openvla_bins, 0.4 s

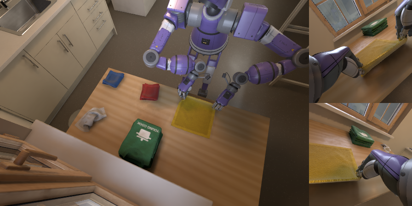R 201 -43 1054, 6 63 77, -83 46 -31, 0, tips 16 44 124, 22 54 127, 3 51 126, -13 47 122. L 384 22 1011, -15 55 82, 60 -61 52, 0, tips 15 -41 124, 22 -51 126, 4 -46 125, -12 -47 122. Base. Camera 1816, -8 -44 -90

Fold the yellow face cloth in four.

132 128 141 129 126 127 0 128 128 128 128 128 128 128 128 128 128 128 128 132 128 140 127 128 125 0 128 128 128 128 128 128 128 128 128 128 128 128 128 128 128
